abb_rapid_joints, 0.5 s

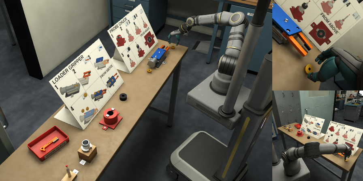R joints 72 52 63 95 -37 30 -22, 548 -150 46, 0 0 -100, 96 29 0, 39, tips 13 14 104, 17 65 105, 4 65 105. Torso joints 522. Base. Camera -399 1173 1048, 52 -53 -67, -71 -71 1
MoveAbsJ [71.7,52.3,63.3,95.1,-36.6,30.1,-21.6], vmax, fine, tool0;
g_MoveTo 38.7;
Set_thumb [12.8,13.7,104.4];
Set_index [17.3,64.9,105.1];
Set_middle [3.6,65.1,104.8];
Set_torso [521.7];
Set_base [0.0,0.0,0.0];

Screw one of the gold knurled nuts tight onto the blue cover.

MoveAbsJ [69.8,54.5,60.1,95.2,-38.1,26.9,-21.5], vmax, fine, tool0;
g_MoveTo 39.0;
Set_thumb [13.0,13.4,104.5];
Set_index [17.2,65.0,105.1];
Set_middle [3.6,65.2,104.8];
